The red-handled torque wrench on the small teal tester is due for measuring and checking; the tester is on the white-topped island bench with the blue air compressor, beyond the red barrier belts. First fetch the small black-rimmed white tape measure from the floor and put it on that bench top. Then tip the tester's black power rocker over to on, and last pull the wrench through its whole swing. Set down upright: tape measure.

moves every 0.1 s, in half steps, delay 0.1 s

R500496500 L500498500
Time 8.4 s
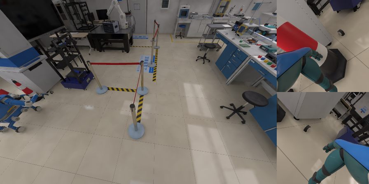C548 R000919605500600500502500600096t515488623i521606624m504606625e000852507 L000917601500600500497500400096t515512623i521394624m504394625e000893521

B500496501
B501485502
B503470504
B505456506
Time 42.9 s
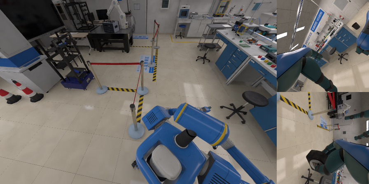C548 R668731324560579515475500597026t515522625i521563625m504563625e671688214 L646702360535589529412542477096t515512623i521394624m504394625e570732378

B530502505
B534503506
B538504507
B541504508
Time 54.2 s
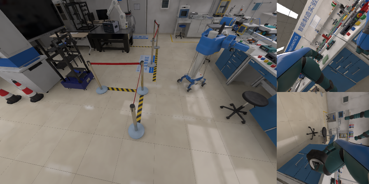C548 R983731735562579496506500600026t517522625i520563625m504563626e953689631 L972702777542589517409542505096t515512623i521394624m504394625e906732819

B542516478
B546518476
B551519474
B555520472
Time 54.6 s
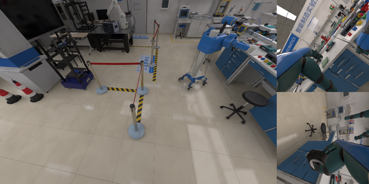C548 R997731740561579492513500599026t515523624i520563625m504563626e961689638 L989702782543589514410542511096t515512623i521394624m504394625e926732828

B559522469
B562524468
B564524467
B566524466
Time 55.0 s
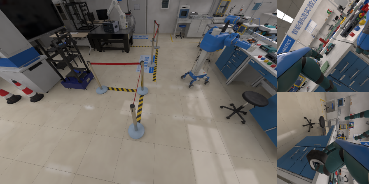C548 R999731745560579486522500598026t515523624i520563625m504563626e972689647 L999702787544589510411542519096t515512623i521394624m504394625e956732839

B567525466
B568525465
B568525465
B568525465
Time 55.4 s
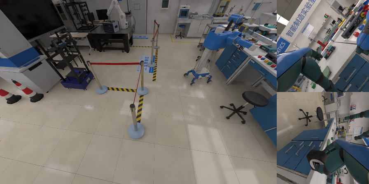C548 R999731748558579480532500595026t515523624i520563625m504563626e986688655 L999702791545589505414542528096t515512623i521394624m504394625e990732848

B565524466
B564524467
B561523469
B558522470
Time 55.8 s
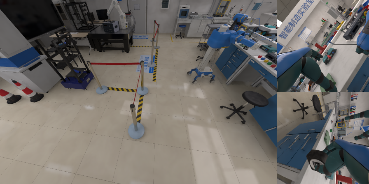C548 R999731749556579474542500591026t515523624i520563625m504563626e999688662 L999702792545589501417541537096t515512623i521394624m504394625e999732854

B555520472
B551519474
B547518476
B542516478
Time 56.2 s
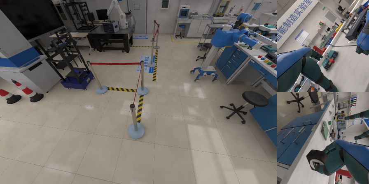C548 R999731748553579469549500587026t515523624i520563625m504563626e999688667 L999702790545589497420541544096t515512623i521394624m504394625e999732856

B536514481
B530512484
B525510487
B519507490
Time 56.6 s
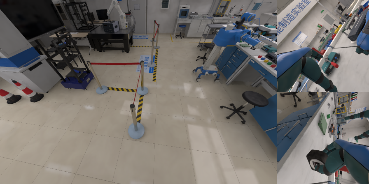C548 R999731746551579466554501584026t515523624i520563625m504563626e999688669 L999702787544589494423541549096t515512623i521394624m504394625e999732855

B513505493
Rt500530490 B507503497
hold
hold
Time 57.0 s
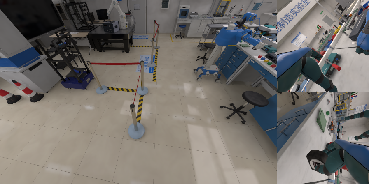C548 R999731745551579465556500583026t515523624i520563625m504564626e999688670 L999702786544589493424541551096t515512623i521394624m504394625e999732855

hold
hold
Rt503530490m500489495
hold
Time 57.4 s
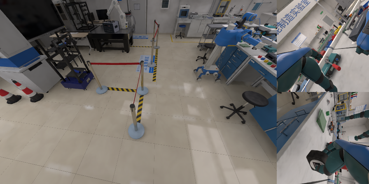C548 R999731745551579465556500583026t513523624i520563625m504564626e999688670 L999702786545589493424542551096t515512623i521394624m504394625e999732855

hold
R499500504
R511528507
R523558508
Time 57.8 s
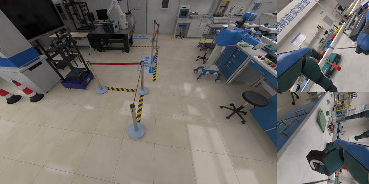C548 R999731745551579465556500583026t514523624i520563625m503564625e999689670 L999702786545589493424542551096t515512623i521394624m504394625e999732855

R528572510
R526566511
R514548508
R505526505
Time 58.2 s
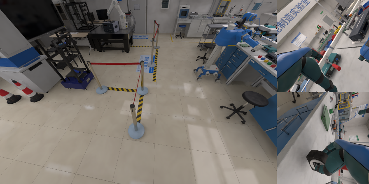C548 R999745746551579465556501583026t514523624i520563625m503564625e999700674 L999702786544589493424541551096t515512623i521394624m504394625e999732855

R497516503
R497512503
R497506503
hold
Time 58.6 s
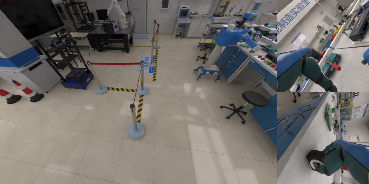C548 R999751747551579465556500583026t514523624i520563625m503564625e999704675 L999702786545589493424542551096t515512623i521394624m504394625e999732855

hold
hold
Lt517491502i501493497m500497500
Lt548461497i502480490m500484497
Lt558431479i504471482m500471491
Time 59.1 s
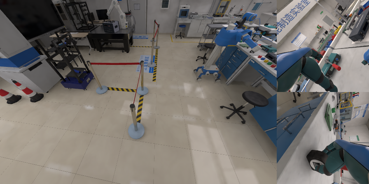C548 R999751747551579465556500583026t514523624i520563625m503564625e999704675 L999702786545589493424542551096t519510624i521393624m504393625e999732855

Lt536413459i505470476m500463482
Lt497422456m500471481
Lt480452472
Lt483481490i500497496
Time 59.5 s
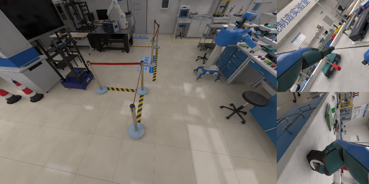C548 R999751747551579465556500583026t514523624i520563625m503564625e999704675 L999702786545589493424542551047t578419586i526361603m504353609e999732855

Lt492497501i497507507m500505505
Lt494512509i491537523m499544522
Lt488526512i492569525m500590508
Lt478539507i496577513m502593468
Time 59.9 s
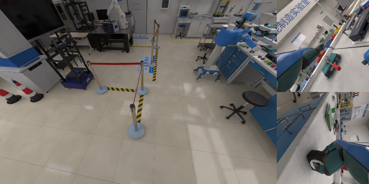C548 R999751747551579465556500583026t514523624i520563625m503564625e999704675 L999702786545589493424542551020t558403581i522373613m504362615e999732855

Lt469541495i499550501m503558449
Lt475531492i499521497m502518464
Lt487516495i499506499
Lt494507498m500500496
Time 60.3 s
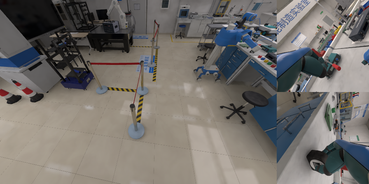C548 R999751747551579465556500583026t514523624i520563625m503564625e999704675 L999702786545589493424542551000t528449584i517445626m506456578e999732855

R499498502t503523494i500484495m501492497 L501500504501502498500t497503498i501506498
Rt501508499i500495499m500497499 L519512513509512496500
Rt500499500i500501500m500501500 L541526524516524494500t499501499i501504499
Rt499497500i499503500m500503500 L554534531521530491500i500501500
